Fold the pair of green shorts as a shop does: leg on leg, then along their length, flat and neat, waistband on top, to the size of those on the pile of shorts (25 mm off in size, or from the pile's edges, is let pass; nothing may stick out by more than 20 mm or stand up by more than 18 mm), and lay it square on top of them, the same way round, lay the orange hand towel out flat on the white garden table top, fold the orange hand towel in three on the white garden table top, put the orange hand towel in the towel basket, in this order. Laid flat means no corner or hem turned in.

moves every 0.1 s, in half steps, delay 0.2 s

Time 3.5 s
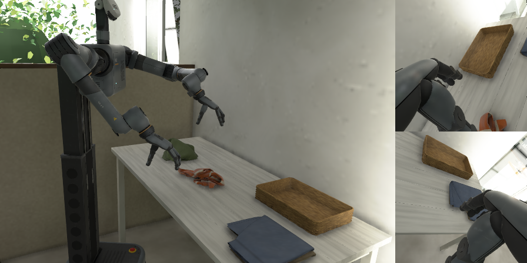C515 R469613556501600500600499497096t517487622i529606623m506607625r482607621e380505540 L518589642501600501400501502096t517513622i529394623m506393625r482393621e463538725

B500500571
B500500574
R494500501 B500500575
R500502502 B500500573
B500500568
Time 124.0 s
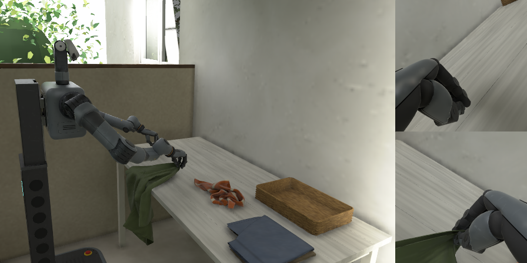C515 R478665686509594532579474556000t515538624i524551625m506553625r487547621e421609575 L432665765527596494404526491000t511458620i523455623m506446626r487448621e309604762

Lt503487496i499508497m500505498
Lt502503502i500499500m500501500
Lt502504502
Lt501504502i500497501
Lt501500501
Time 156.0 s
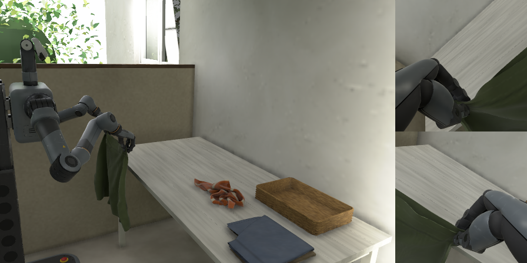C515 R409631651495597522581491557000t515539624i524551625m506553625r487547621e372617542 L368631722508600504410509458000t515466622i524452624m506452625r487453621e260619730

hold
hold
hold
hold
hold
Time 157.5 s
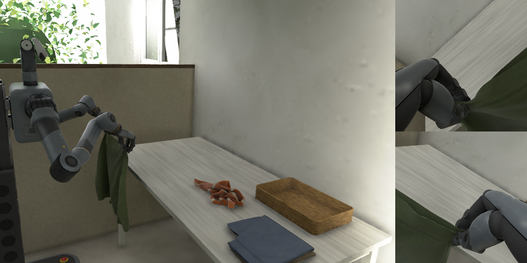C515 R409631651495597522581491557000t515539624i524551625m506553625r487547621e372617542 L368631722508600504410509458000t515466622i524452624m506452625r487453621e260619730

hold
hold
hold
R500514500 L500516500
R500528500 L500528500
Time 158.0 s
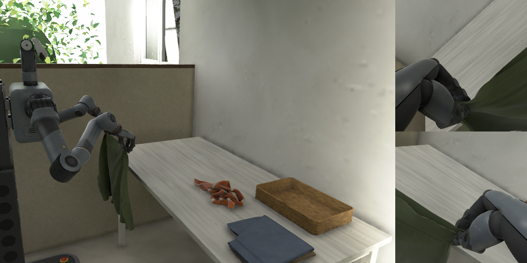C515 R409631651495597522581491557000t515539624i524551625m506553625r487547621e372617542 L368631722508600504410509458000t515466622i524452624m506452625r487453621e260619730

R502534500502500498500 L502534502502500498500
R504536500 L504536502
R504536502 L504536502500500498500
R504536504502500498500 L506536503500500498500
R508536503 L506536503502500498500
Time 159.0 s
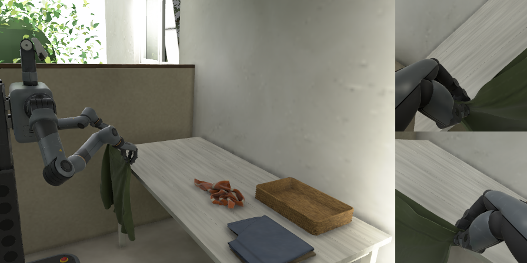C515 R412649653498597524581488557000t515539624i524551625m506553625r487547621e365621542 L371649724511599506410512458000t515466622i524452624m506452625r487453621e256622725

R515534509502500496500 L515534509502500496500
R515534509 L515534509
R519534510502502496500 L519536510502500496500
R523536512501502494500 L523536514
R526536516 L528534515502500496500
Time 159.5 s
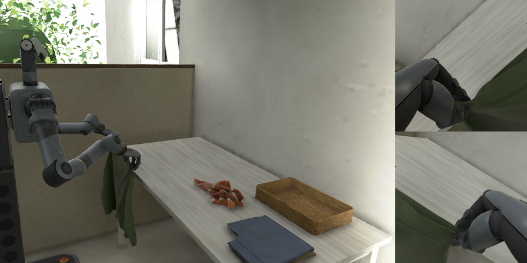C515 R416658655500597525581485557000t515539624i524551625m506553625r487547621e364624545 L376658726513599506410515458000t515466622i524452624m506452625r487453621e258624723

R530534517500500496500 L530532517501500494500
R532528519501500494500 L532530517503500494500
R532524519501500494500 L532524517
R532516517501500494500e518502520 L532514519502500496500e527502508
R532508517e520500520 L532508519502500496500
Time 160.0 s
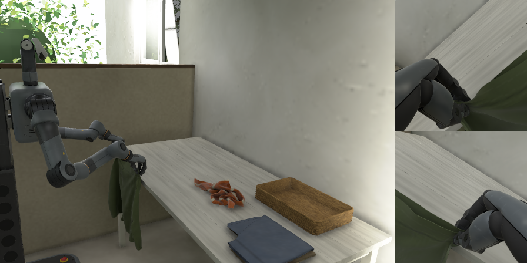C515 R424667660505596526580481556000t515539624i524551625m506553625r487547621e365627551 L384667731518598508411519459000t515466622i524452624m506452625r487453621e263628721

R534504517502500496500e518502522 L532506519502500496500
R534504519502500496500 L534504519502500496500
R534502519502502496500 L534502519
R534502519502502496500 L534500519502500496500
R534504519500500496500 L534502519
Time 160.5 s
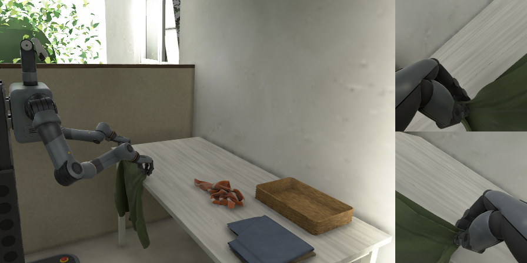C515 R434669665509596527580477556000t515539624i524551625m506553625r487547621e369628557 L393669736521597510412523459000t515466622i524452624m506452625r487453621e271628722

R536502519500500496500 L534502519502500498500
R534502519502500496500 L534502519502500496500
R534504519 L534502521
R534504519502500498500 L534502521502500496500
R536502521502500496500 L536502519
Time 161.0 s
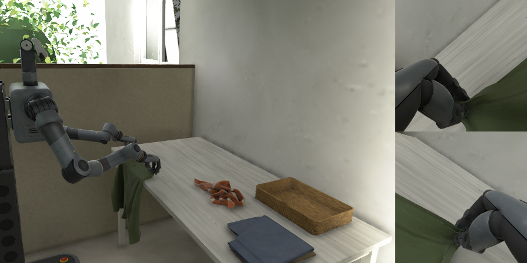C515 R443669671512595528579474556000t515539624i524551625m506553625r487547621e374628564 L402669741523597511412526459000t515466622i524452624m506452625r487453621e279629723

R536502519 L536502519502500498500
R534502519502502496500 L532504519502500498500
R532502519 L532502519502500496500
R532502517500500498500 L532502519502500496500
R532500517500500496500 L532502519
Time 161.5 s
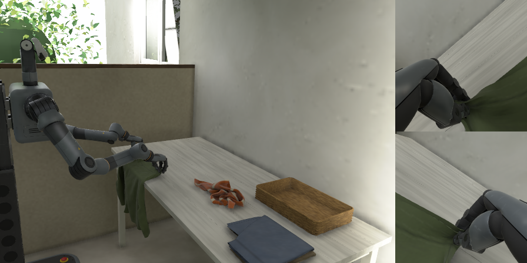C515 R453670676515595529579471555000t515539624i524551625m506553625r487547621e378627572 L412669747525596512413528459000t515466622i524452624m506452625r487453621e288628723

R532504517502500496500 L532502517502500498500
R532502515 L530502515
R528500515 L528500515502500498500
R515502511500500498500 L517502508502500498500
R504502502
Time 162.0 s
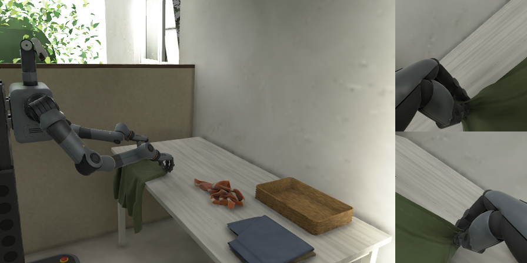C515 R461669681517594529578469555000t515539624i524551625m506553625r487547621e382626580 L420669752527595513414530460000t515466622i524452624m506452625r487453621e297626723

hold
hold
R500502500
hold
hold
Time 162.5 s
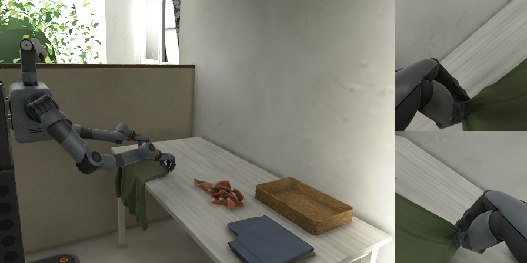C515 R462669682517594529578469555000t515539624i524551625m506553625r487547621e383625582 L422669752528595514414531460000t515466622i524451624m506451625r487453621e299626723

hold
hold
hold
hold
hold
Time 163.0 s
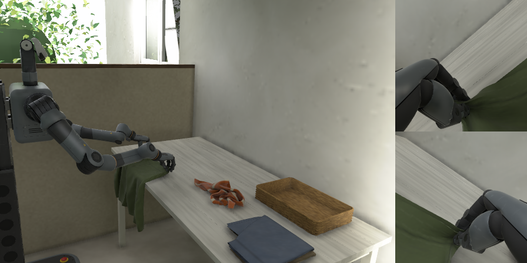C515 R462669682517594529578469555000t515539624i524551625m506553625r487547621e383625582 L422669752528595514414531460000t515466622i524451624m506451625r487453621e299626723

hold
hold
hold
hold
hold
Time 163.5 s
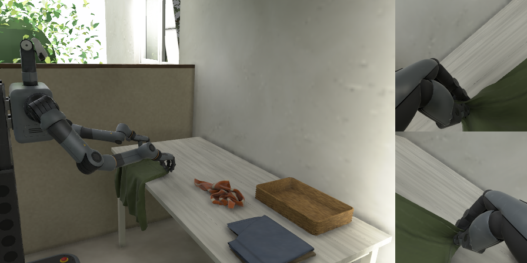C515 R462669682517594529578469555000t515539624i524551625m506553625r487547621e383625582 L422669752528595513414531460000t515466622i524451624m506451625r487453621e299626723

hold
hold
hold
hold
hold
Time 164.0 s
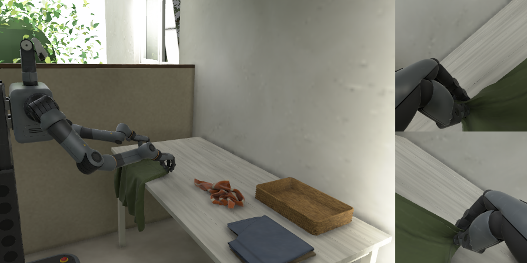C515 R462669682517594529578469555000t515539624i524551625m506553625r487547621e383625582 L422669752528595514414531460000t515466622i524451624m506451625r487453621e299626723

hold
hold
hold
hold
hold
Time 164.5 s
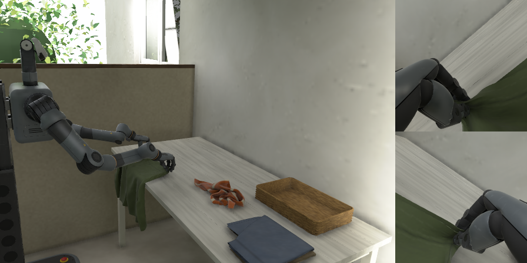C515 R462669682517594529578469555000t515539624i524551625m506553625r487547621e383625582 L422669752528595514414531460000t515466622i524451624m506451625r487453621e299626723

hold
hold
hold
hold
hold
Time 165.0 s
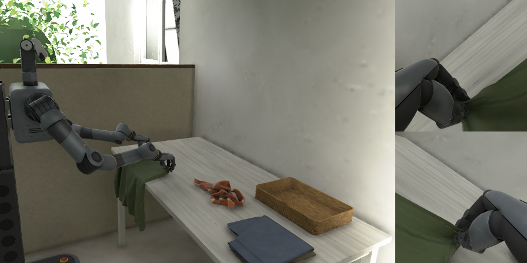C515 R462669682517594529578469555000t515539624i524551625m506553625r487547621e383625582 L422669752528595514414531460000t515466622i524451624m506451625r487453621e299626723

hold
hold
hold
hold
hold
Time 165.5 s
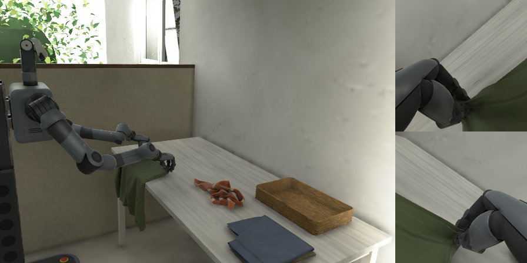C515 R462669682517594529578469555000t515539624i524551625m506553625r487547621e383625582 L422669752528595514414531460000t515466622i524451624m506451625r487453621e299626723

hold
hold
hold
hold
hold
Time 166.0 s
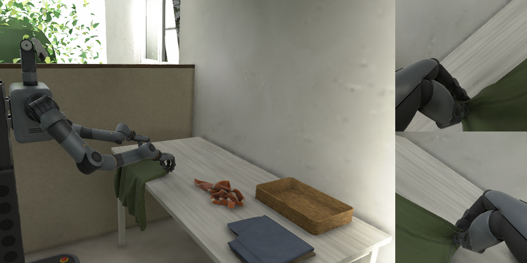C515 R462669682517594529578469555000t515539624i524551625m506553625r487547621e383625582 L422669752528595514414531460000t515466622i524451624m506451625r487453621e299626723

hold
hold
hold
hold
hold
